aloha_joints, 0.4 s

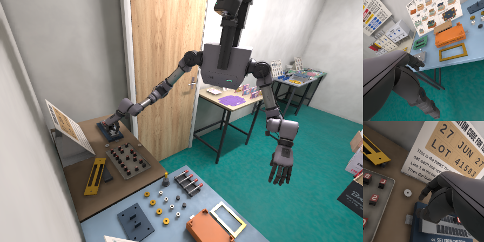R joints 2 38 83 11 -58 48, 467 -594 83, 1 -1 -100, 72 -69 1, 10, tips 14 29 124, 22 64 126, 5 44 74, -11 40 66, -27 38 59. L joints 3 30 117 25 -80 13, 487 386 198, 0 0 -100, -100 0 0, 96, tips 15 12 123, 26 -105 124, 5 -106 125, -16 -106 122, -40 -102 103. Torso joints 594. Base. Camera 1214 162 795, -81 -29 -51, -38 92 8
[0.058, 0.526, 2.037, 0.437, -1.398, 0.231, 1.00, 0.015, 0.012, 0.123, 0.026, -0.105, 0.124, 0.005, -0.106, 0.125, -0.016, -0.106, 0.122, -0.040, -0.102, 0.103, 0.029, 0.656, 1.441, 0.184, -1.013, 0.843, 0.10, 0.014, 0.029, 0.124, 0.022, 0.064, 0.126, 0.005, 0.044, 0.074, -0.011, 0.040, 0.066, -0.027, 0.038, 0.059, 0.594, 0.000, 0.000, 0.000]

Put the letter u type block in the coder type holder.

[0.058, 0.527, 2.036, 0.439, -1.397, 0.232, 1.00, 0.015, 0.012, 0.123, 0.026, -0.105, 0.124, 0.005, -0.106, 0.125, -0.016, -0.106, 0.122, -0.040, -0.102, 0.103, 0.167, 0.429, 1.441, -0.019, -1.134, 0.789, 0.10, 0.014, 0.029, 0.124, 0.022, 0.063, 0.125, 0.005, 0.044, 0.073, -0.011, 0.040, 0.065, -0.027, 0.038, 0.059, 0.594, 0.000, 0.000, 0.000]
